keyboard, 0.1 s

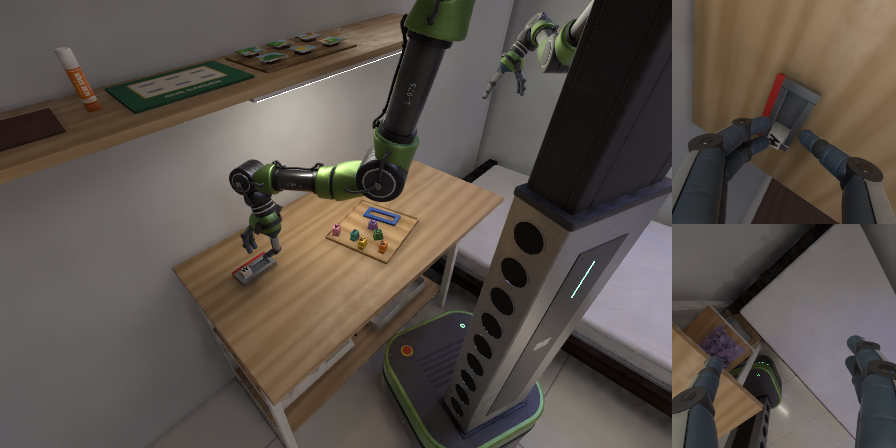R 636 507 1352, 0 100 4, 99 -1 15, 126, tips 0 -75 146, 12 74 147, -12 74 147. L -262 675 690, -35 94 1, 85 32 -42, 30, tips 0 24 145, 12 -23 147, -12 -23 147. Base. Camera 757, -4 65 76, 100 6 0

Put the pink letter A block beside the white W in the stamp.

L> d18 w12 i7 q6 j1
